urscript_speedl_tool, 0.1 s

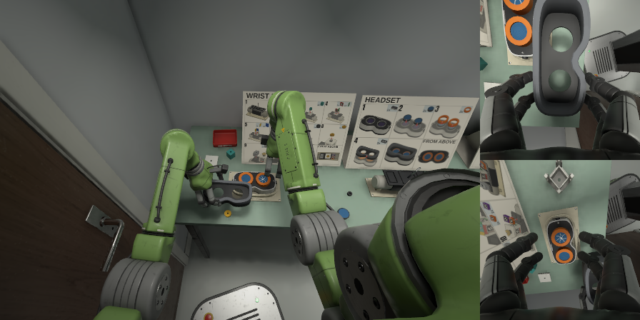R 116 620 425, 0 100 0, -19 0 -98, 63, tips 19 -42 146, 18 37 147, -18 38 147, -18 -38 146. L -86 664 345, 28 96 0, -4 1 -100, 75, tips 19 44 147, 18 -47 147, -18 -42 146, -18 41 146. Base. Head -17 54. Camera 784, 0 81 58, 100 0 0

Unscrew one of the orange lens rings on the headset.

speedl(in_tool([-0.045, 0.009, 0.044, 0.00, 0.00, 0.61]), a=5) # right
rq_move(140) # right
set_thumb([0.000, 0.000, 0.000]) # right
set_index([0.000, 0.000, 0.000]) # right
set_middle([0.000, 0.000, 0.000]) # right
set_ring([0.000, 0.000, 0.000]) # right
speedl(in_tool([-0.111, 0.204, -0.029, 0.00, -0.21, -0.01]), a=5) # left
rq_move(133) # left
set_thumb([0.000, 0.000, 0.000]) # left
set_index([0.000, 0.000, 0.000]) # left
set_middle([0.000, 0.000, 0.000]) # left
set_ring([0.000, 0.000, 0.000]) # left
set_base([0.000, 0.000, 0.00])
set_head([0.00, 0.00])
